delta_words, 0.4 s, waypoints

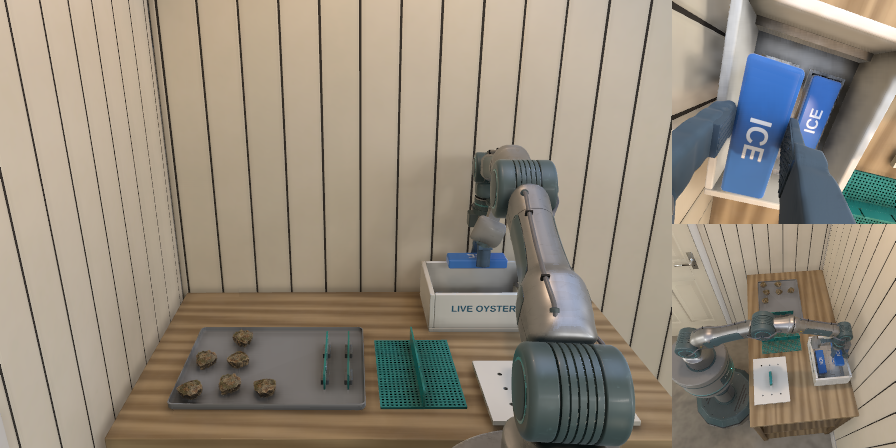R 366 616 1364, 0 100 0, -3 0 -100, 49. Base. Camera 755, -1 35 94, 100 2 0

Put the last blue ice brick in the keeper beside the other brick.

R right 3 down 44 ccw 1 tipright 2 close 9
